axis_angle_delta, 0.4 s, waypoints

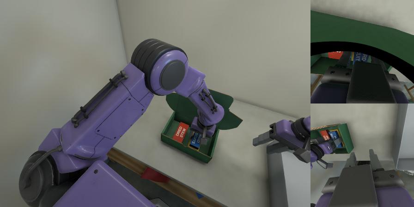R 503 -161 200, -3 25 -97, 10 -96 -26, 42. L 494 48 47, 0 0 -100, 10 -99 0, 59. Base. Head 34 49. Camera 115 44 663, 55 37 -75, 56 -83 0

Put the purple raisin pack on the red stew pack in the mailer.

right position: 0.0 0.0 0.0
left position: -0.1 0.0 2.2; rotation: 0.29 0.89 0.36 0.1
base: 0.0 0.0 0.0
head: -0.1 0.0
